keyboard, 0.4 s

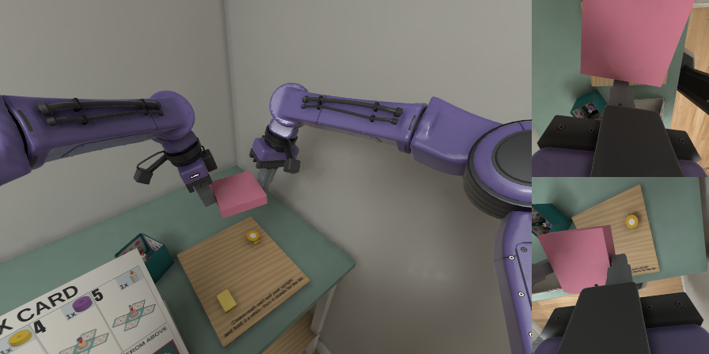R -8 378 470, -28 96 5, 87 23 44, 0. L -132 379 415, 19 98 7, 42 -1 -91, 0. Base. Camera 639, 0 61 80, 100 0 0

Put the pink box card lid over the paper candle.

B 0 0 2.4
